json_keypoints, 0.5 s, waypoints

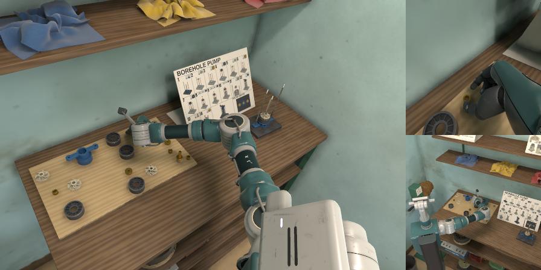R 574 -620 48, 62 -17 -77, -27 -96 0, 15, tips 15 26 124, 15 68 126, 6 44 74, -10 40 66, -21 39 59. Base. Camera 226 129 886, 4 -69 -72, -98 -18 12
{"arm": {"points": [499.7, -598.9, 140.0, 578.8, -603.1, 48.2, 569.3, -636.7, 48.2], "thumb": [14.8, 25.7, 124.5], "index": [15.3, 67.7, 125.5], "middle": [6.2, 43.6, 74.0], "ring": [-10.1, 40.2, 66.0], "little": [-21.5, 39.3, 59.5]}, "base": [0.0, 0.0, 0.000]}

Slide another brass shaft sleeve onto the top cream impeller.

{"arm": {"points": [510.9, -601.5, 116.1, 589.7, -605.5, 24.1, 580.4, -638.9, 24.1], "thumb": [14.6, 26.0, 124.8], "index": [15.1, 67.9, 125.6], "middle": [6.1, 43.6, 73.7], "ring": [-10.0, 40.3, 65.6], "little": [-21.2, 38.7, 59.0]}}
